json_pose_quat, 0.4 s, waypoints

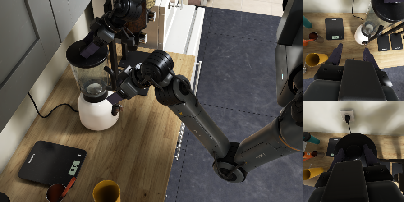R 700 -45 386, 68 18 -71, 25 -97 0, 61. L 541 106 360, 61 -16 -78, -24 -97 1, 66. Camera 294 715 1066, 15 -64 -76, -97 -23 1
{"right": {"position": [0.700, -0.045, 0.386], "rotation": [0.049, -0.916, -0.118, -0.380], "gripper": 0.061}, "left": {"position": [0.541, 0.106, 0.360], "rotation": [0.043, 0.935, -0.113, 0.332], "gripper": 0.066}}

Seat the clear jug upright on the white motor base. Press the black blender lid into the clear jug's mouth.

{"right": {"position": [0.696, -0.046, 0.394], "rotation": [0.050, -0.917, -0.117, -0.377]}, "left": {"position": [0.541, 0.105, 0.360], "rotation": [0.045, 0.936, -0.116, 0.330]}}
